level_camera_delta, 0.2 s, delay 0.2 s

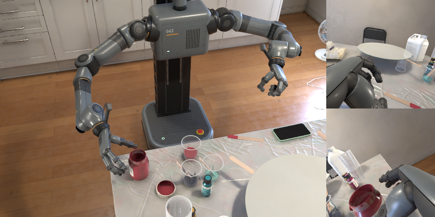R -147 934 776, 85 45 -27, -30 0 -95, 96, tips 17 -10 123, 29 103 125, 6 103 125, -18 103 121. L 403 879 1054, -59 67 -46, -49 16 86, 18, tips 17 -21 108, 26 -69 109, 6 -44 75, -13 -40 66. Camera 1018, -1 67 74, 100 2 0

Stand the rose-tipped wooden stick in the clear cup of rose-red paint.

R455473514500500500501t500499500i500500500m500500500r500500500 L491526467511518474499t500499500i500499500m500500499r500500501
